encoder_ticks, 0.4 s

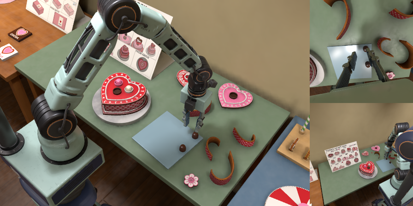R joints 20 34 -10 109 9 38 -41, 442 -217 73, 0 1 -100, 10 -100 -1, 38. Torso joints 417. Base. Camera -253 -627 1074, 51 44 -74, 65 -76 -1
2279,2436,1939,3290,2155,2476,1577,38,417,0,0,2048

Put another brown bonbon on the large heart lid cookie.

2300,2454,1936,3265,2160,2484,1570,38,417,0,0,2048
